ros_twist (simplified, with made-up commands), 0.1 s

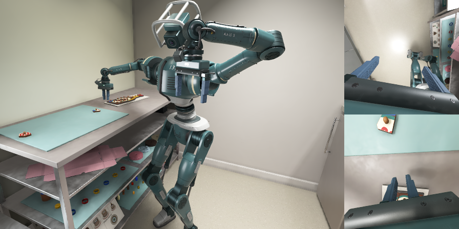R 193 -669 934, 7 5 -100, 56 -83 0, 22. L 318 375 1179, 0 0 -100, 0 -100 0, 110. Base. Camera 801 833 1335, -62 -71 -32, -76 65 3

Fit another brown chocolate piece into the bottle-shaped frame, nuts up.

right_twist: {linear: {x: 0.170, y: 0.118, z: -0.017}, angular: {x: -0.07, y: 0.14, z: 0.68}}
right_gripper: {position: 0.022}
left_twist: {linear: {x: 0.000, y: 0.000, z: 0.000}, angular: {x: 0.00, y: 0.00, z: 0.00}}
left_gripper: {position: 0.110}
cmd_vel: {linear: {x: 0.000, y: 0.000}, angular: {z: 0.00}}
